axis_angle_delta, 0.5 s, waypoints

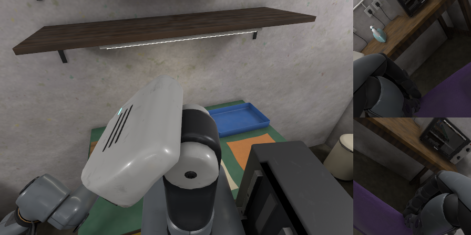R 458 -84 179, 7 1 -100, 100 1 7, 0, tips 17 47 121, 24 55 124, 6 53 123, -14 43 56. L 455 122 181, 8 0 -100, -100 0 -8, 0, tips 17 -44 121, 24 -57 124, 6 -53 122, -14 -43 57. Base. Camera 67 124 715, -3 -80 -61, -100 7 -4

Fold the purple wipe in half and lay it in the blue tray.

right position: 0.0 -0.1 0.0; thumb: 0.2 1.7 -0.8; index: -0.1 -1.2 -0.5; middle: 0.0 -0.9 -0.5; ring: 0.0 0.0 0.0
left position: 0.0 -0.1 0.0; rotation: 0.93 -0.07 0.37 0.1; thumb: 0.3 -1.7 -0.8; index: -0.1 1.3 -0.5; middle: 0.0 0.7 -0.4; ring: 0.0 0.0 0.0
base: -5.3 0.0 -0.1
